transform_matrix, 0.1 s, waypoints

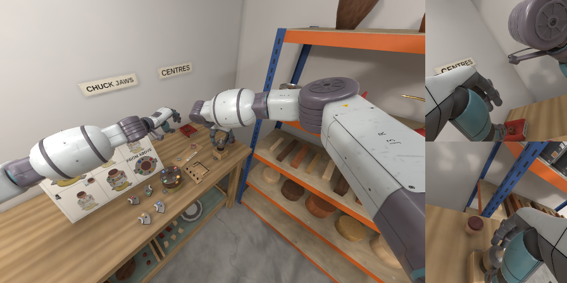R 780 -27 105, -1 0 -100, 31 -95 0, 51, tips 20 22 153, 34 93 154, 9 93 155. L 780 223 220, 54 -18 -82, -78 25 -57, 36, tips 21 -30 153, 34 -87 154, 8 -87 154. Base. Head 2 40. Camera 155 4 643, 76 2 -65, 3 -100 0
right matrix: 0.949 0.315 -0.008 0.780 0.315 -0.949 0.000 -0.027 -0.007 -0.003 -1.000 0.105; gripper: 0.051; thumb: 0.020 0.022 0.153; index: 0.034 0.093 0.154; middle: 0.009 0.093 0.155
left matrix: -0.305 -0.783 0.542 0.780 -0.952 0.246 -0.180 0.223 0.007 -0.572 -0.821 0.220; gripper: 0.036; thumb: 0.021 -0.030 0.153; index: 0.034 -0.087 0.154; middle: 0.008 -0.087 0.154
base: 0.000 0.000 0.000
head: 0.027 0.705

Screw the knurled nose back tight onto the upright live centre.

right matrix: 0.684 0.729 -0.009 0.780 0.730 -0.684 0.005 -0.028 -0.003 -0.010 -1.000 0.108; thumb: 0.021 0.022 0.153; index: 0.034 0.092 0.154
left matrix: -0.305 -0.787 0.537 0.779 -0.952 0.247 -0.179 0.222 0.008 -0.565 -0.825 0.221; gripper: 0.037; thumb: 0.022 -0.030 0.153; index: 0.034 -0.086 0.154
head: 0.030 0.702
